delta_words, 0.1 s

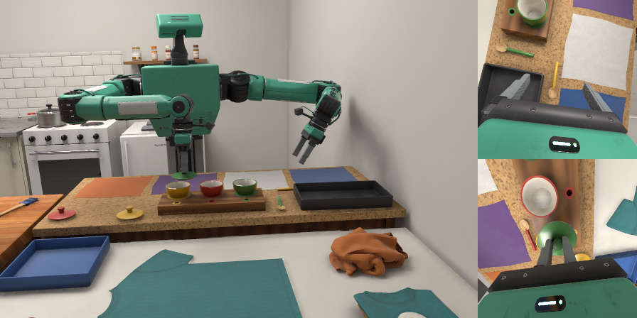R -191 365 1333, -1 100 -1, 5 -1 -100, 21. L 209 374 1475, -50 86 -3, -5 1 100, 110. Base. Camera 503, -1 25 97, 100 3 0

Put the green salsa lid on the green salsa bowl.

R right 46 up 1 away 9 tipaway 0 close 5 L up 1 B500500500
